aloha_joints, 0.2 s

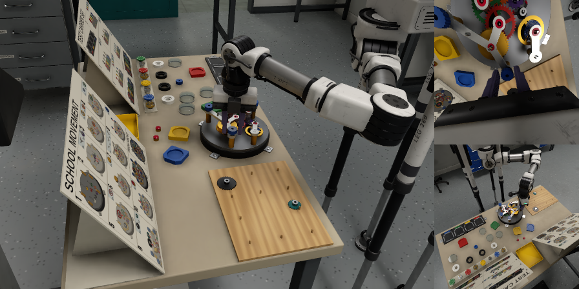R joints -67 91 82 121 85 96 54, 647 48 88, 0 0 -100, -95 31 0, 31. Torso joints 638. Base. Camera 920 881 702, -21 -77 -61, -97 24 4
[-1.173, 1.590, 1.432, 2.117, 1.479, 1.679, 0.936, 0.28, 0.638, 0.000, 0.000, 0.000]

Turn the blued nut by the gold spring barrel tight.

[-1.178, 1.615, 1.446, 2.115, 1.466, 1.652, 0.418, 0.28, 0.638, 0.000, 0.000, 0.000]
